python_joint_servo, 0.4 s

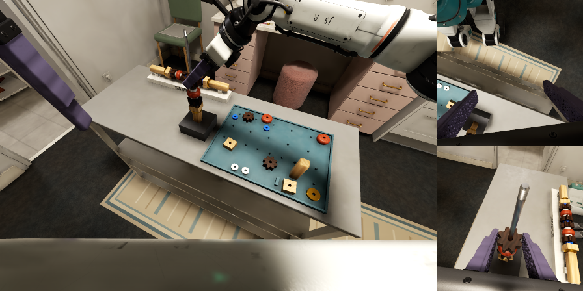R joints 94 19 -88 76 -76 53 -16, 585 81 971, 22 63 -74, 94 -34 0, 46. L joints 144 64 -105 122 128 -106 67, 300 270 1084, 0 0 -100, -11 99 0, 128. Torso joints 300. Camera 142 0 1257, 57 0 -82, 0 -100 0
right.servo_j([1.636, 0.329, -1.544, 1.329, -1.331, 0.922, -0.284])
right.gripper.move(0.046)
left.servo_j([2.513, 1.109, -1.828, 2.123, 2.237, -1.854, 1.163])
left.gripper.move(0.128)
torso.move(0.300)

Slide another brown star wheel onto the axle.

right.servo_j([1.618, 0.335, -1.555, 1.340, -1.349, 0.897, -0.277])
right.gripper.move(0.061)
